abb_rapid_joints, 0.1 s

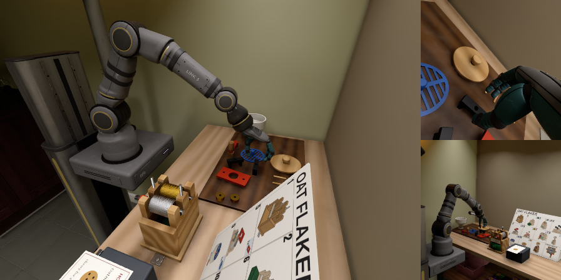R joints -15 22 -7 105 -5 17 12, 557 85 74, 0 1 -100, 100 4 0, 41, tips 13 12 105, 18 66 106, 3 66 105. Torso joints 528. Base. Camera 606 -464 453, -31 80 -51, 94 35 -2
MoveAbsJ [-15.4,21.6,-6.9,105.0,-5.3,16.9,12.1], vmax, fine, tool0;
g_MoveTo 41.3;
Set_thumb [12.9,12.2,104.7];
Set_index [17.7,65.9,105.6];
Set_middle [3.2,66.2,105.4];
Set_torso [527.9];
Set_base [0.0,0.0,0.0];

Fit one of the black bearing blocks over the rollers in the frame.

MoveAbsJ [-15.4,22.2,-7.0,105.5,-5.4,15.8,12.3], vmax, fine, tool0;
g_MoveTo 32.0;
Set_thumb [12.9,17.2,104.7];
Set_index [17.7,59.9,105.7];
Set_middle [3.2,61.2,105.4];
Set_base [0.1,0.0,0.0];
